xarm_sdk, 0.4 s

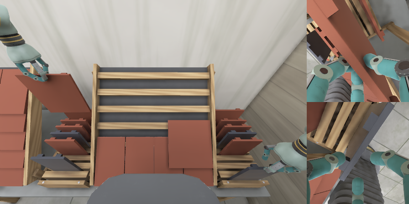R 277 -508 1019, 0 1 -100, -100 0 0, 41, tips 0 -28 147, 25 14 146, -25 14 147. L 569 523 1274, 3 0 -100, 100 -1 3, 5, tips 0 17 146, 3 -5 145, -7 -5 143. Base. Head 0 42. Camera 112 1 1539, 74 0 -67, 0 -100 0
right.set_servo_cartesian([277.1, -507.9, 1019.2, -179.8, 0.3, -89.9])
right.set_gripper_position(247)
right.move_thumb(0.0, -28.5, 146.7)
right.move_index(24.7, 14.1, 146.5)
right.move_middle(-25.2, 14.5, 146.5)
left.set_servo_cartesian([568.5, 522.5, 1273.9, 178.4, 0.1, 89.7])
left.set_gripper_position(28)
left.move_thumb(0.0, 17.4, 145.8)
left.move_index(3.1, -4.6, 145.3)
left.move_middle(-6.7, -4.6, 143.2)
base.move(0.0, 0.0, 0.0)
head.move(0.1, 42.1)

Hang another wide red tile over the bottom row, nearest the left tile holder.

right.set_servo_cartesian([269.3, -516.6, 1010.2, -179.7, 0.2, -89.9])
right.set_gripper_position(245)
right.move_thumb(0.0, -28.0, 146.2)
right.move_index(24.9, 14.1, 146.3)
right.move_middle(-25.4, 14.5, 146.6)
left.set_servo_cartesian([488.2, 496.0, 1312.8, 181.2, 0.1, 89.7])
left.set_gripper_position(136)
left.move_thumb(0.0, -8.3, 129.8)
left.move_index(-24.6, 14.5, 117.4)
left.move_middle(18.7, 10.2, 120.5)
base.move(0.1, 0.0, 0.0)
head.move(0.2, 42.1)
